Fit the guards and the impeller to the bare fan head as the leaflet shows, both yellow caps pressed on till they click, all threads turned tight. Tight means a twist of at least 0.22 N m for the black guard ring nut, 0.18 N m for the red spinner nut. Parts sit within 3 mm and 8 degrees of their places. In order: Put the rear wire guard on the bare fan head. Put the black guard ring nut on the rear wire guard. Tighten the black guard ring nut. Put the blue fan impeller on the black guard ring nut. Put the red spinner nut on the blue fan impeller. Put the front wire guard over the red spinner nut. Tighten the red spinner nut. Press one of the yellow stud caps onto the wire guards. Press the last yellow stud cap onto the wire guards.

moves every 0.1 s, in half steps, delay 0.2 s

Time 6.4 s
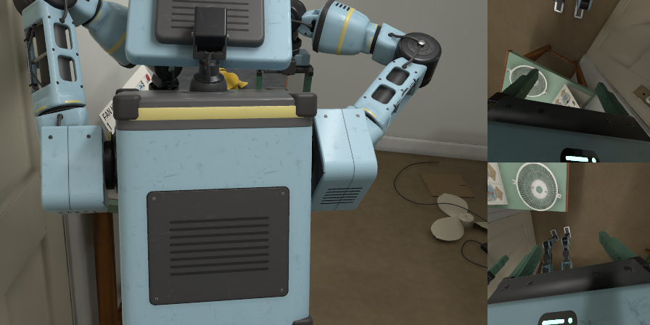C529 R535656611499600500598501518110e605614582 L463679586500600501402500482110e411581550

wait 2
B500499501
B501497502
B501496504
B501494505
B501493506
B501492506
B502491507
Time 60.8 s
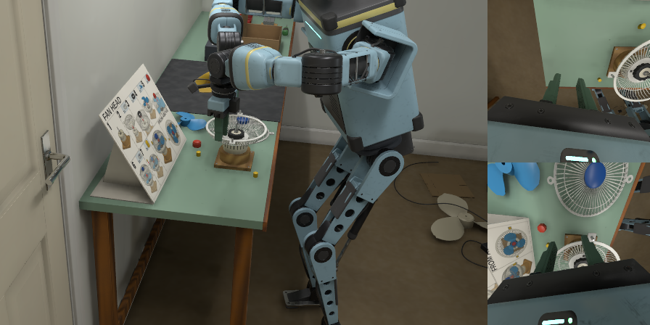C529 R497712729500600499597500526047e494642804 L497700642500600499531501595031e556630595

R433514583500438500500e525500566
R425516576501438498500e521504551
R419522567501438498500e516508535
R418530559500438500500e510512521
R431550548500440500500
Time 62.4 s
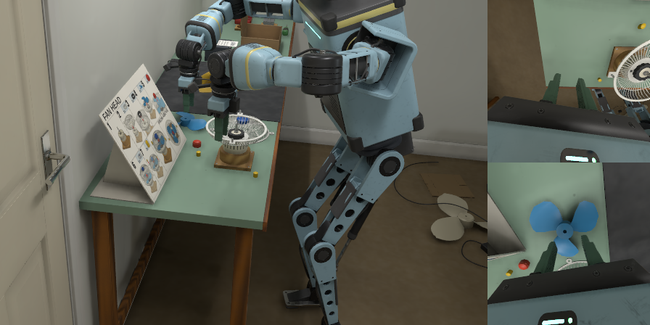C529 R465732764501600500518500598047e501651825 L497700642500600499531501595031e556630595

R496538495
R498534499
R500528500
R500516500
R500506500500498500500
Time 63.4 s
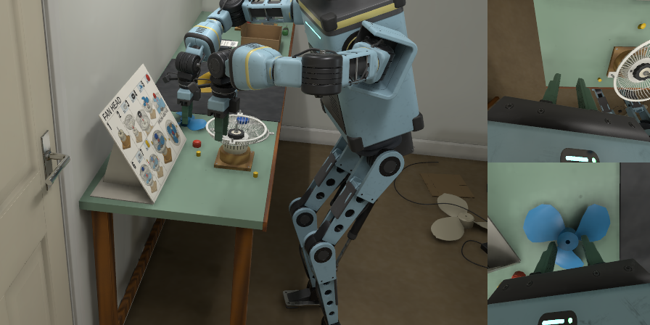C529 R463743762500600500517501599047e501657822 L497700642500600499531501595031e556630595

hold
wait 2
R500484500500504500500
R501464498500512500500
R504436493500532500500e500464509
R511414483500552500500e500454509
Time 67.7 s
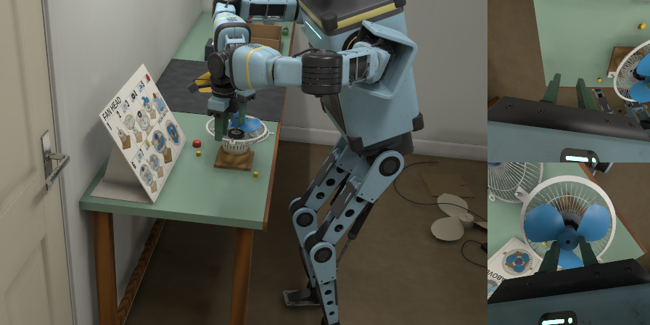C529 R507711698501600500577499437037e494641772 L497700642500600499531501595031e556630595

R500510500
R500510500
R500510500
R500510500
R500510500
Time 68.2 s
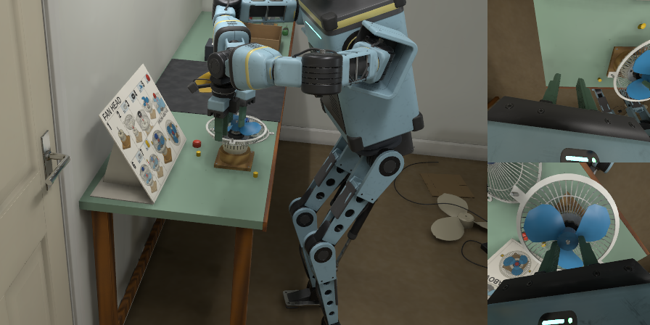C529 R507714698501600500577499437037e494643772 L497700642500600499531501595031e556630595

R500510500
R500510500
hold
hold
R500500500
hold
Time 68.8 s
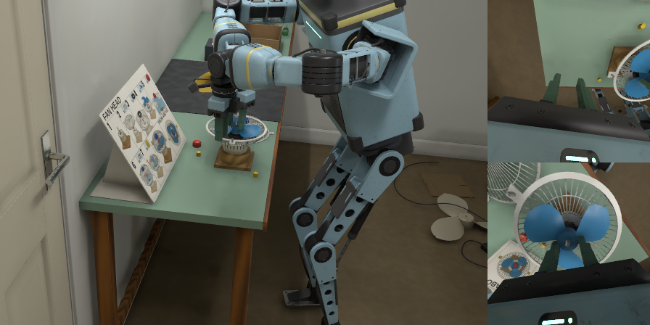C529 R507716698501600500577500437037e494644772 L497700642500600499531501595031e556630595

hold
hold
hold
R498500499500500500510
R498500499500500500509
R500500500
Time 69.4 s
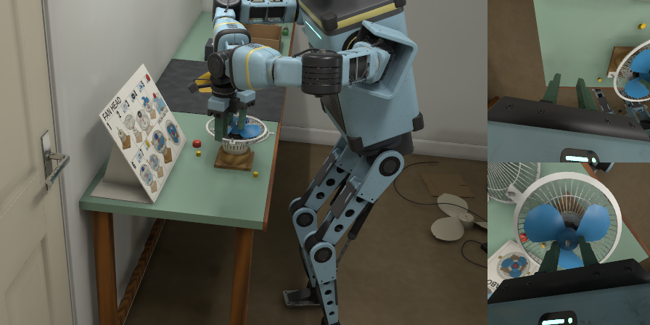C529 R507716698501600500577499437037e494644772 L497700642500600499531501595031e556630595

hold
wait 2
R500496500
R500486500500498500500
R498476508500484500514
R495472522500458500500
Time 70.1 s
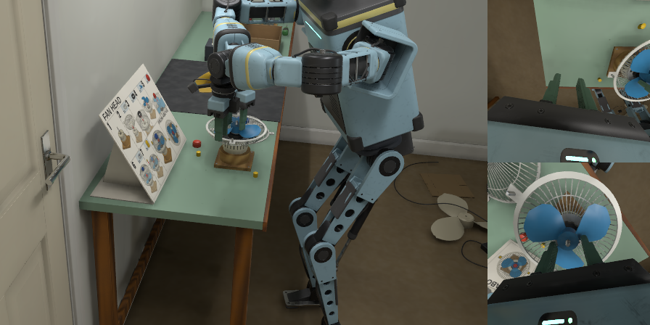C529 R507716698501600500577499437046e494644772 L497700642500600499531501595031e556630595

R492476534498436499500 L497502505500500500514
R489486544498426499500 L492506516
R488494550500424500500 L481514533500498500500
R487500552500424500500 L467522555500494500500
R489502553500424500500 L459528571500494500500
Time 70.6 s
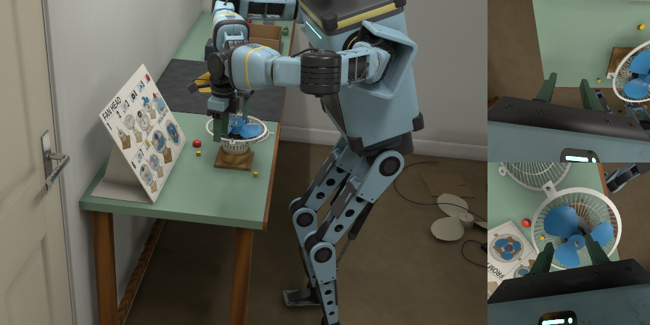C529 R506710705501600499597499474060e493641779 L496701644500600499531501595045e554630596

R488504554500424500500 L454530582500494500500
R489506553500424500500e501494550 L454532586500492500500e432512568
R492506552500424500500 L454534586500492500500e436512573
R493506553500424500500 L455534585500494500500
R498506553500424500500 L460534587502494501500
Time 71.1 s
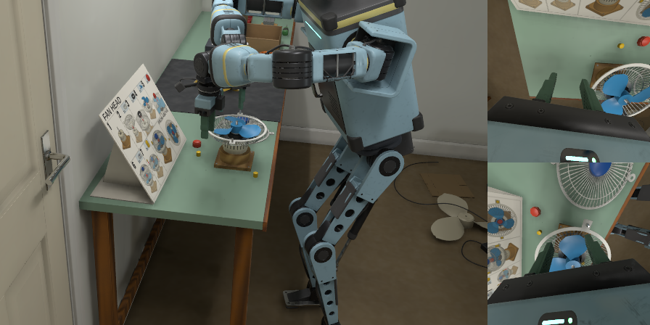C529 R502711719500600500590500544060e493640794 L485708663500600499525501597045e537633611

R502506553500424500500 L465534590501492503500
R505506552500424500500 L472532591499492502500
R509506552500424500500 L481532596500494500500
R517506551500422500500e514494547 L489534597502494501500
R522506549500424500500e514492543 L498534596501494503500
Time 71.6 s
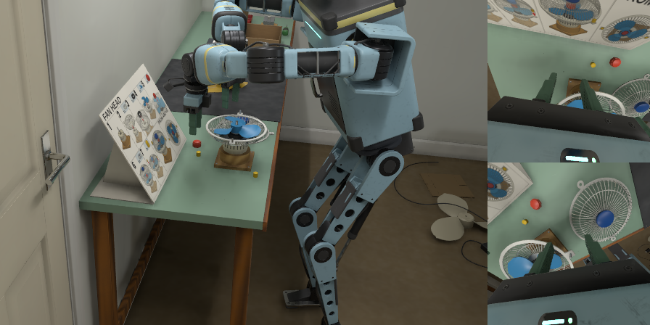C529 R502712733500600499539501592060e495640808 L475717687500600499519501598045e523640632

R527506545500424500500e514494539 L506534595499492502500
R529508544502424501500 L509540592500492500500
R528512541502424501500 L508544582500494500500
R526524538500422500500 L507546562500496500500
R522534531500424500500 L502538530
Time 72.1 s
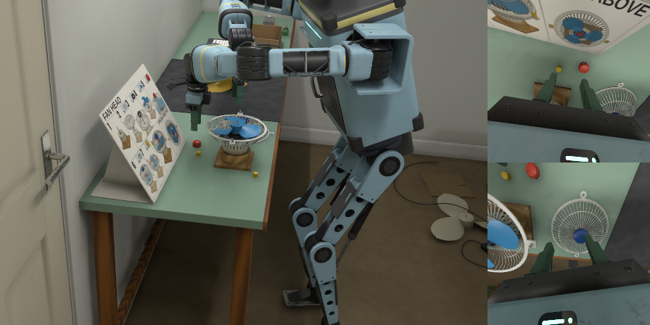C529 R508714746500600499468501595060e499639820 L474727713500600499512501599045e517648654

R520540523500426500500 L500526509
R513544514500428500500e502512501 L500512500
R507542508500440500500
R502534505500464500500
R501526503500484500500 L500502500500498500500
